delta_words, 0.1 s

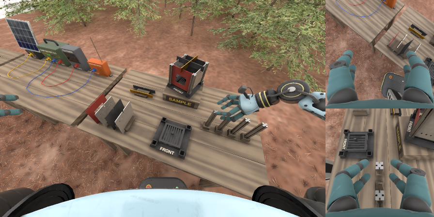R 277 412 299, -62 75 23, 35 0 94, 46, tips 19 -31 131, 19 31 131, -19 31 131, -19 -31 131. L -439 214 149, -14 80 58, 95 -5 31, 112, tips 19 66 131, 19 -66 131, -19 -66 131, -19 66 131. Base. Camera 596, 0 80 60, 100 0 0

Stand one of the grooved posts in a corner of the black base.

R down 4 near 1 tipaway 0 open 1t500499500i500500500m500500500r500500500 L right 0
